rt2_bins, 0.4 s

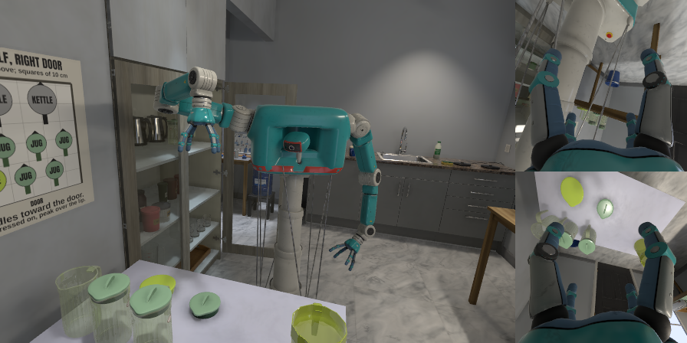R 426 -400 1325, 14 -2 -99, 75 66 9, 126, tips 0 -70 124, 70 0 123, 0 70 123, -69 0 124. L 22 281 686, 24 -68 -69, 18 73 -66, 126, tips 0 73 123, 73 0 123, 0 -73 123, -73 0 123. Base. Camera 1318 -292 1476, -97 8 -24, 8 100 4

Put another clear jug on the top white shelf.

0 128 128 128 128 128 128 0 128 128 128 128 128 128 128 128 128 128 128 128 128 128 128 128 128 128 0 128 128 128 128 128 128 128 128 128 128 128 128 197 128 154
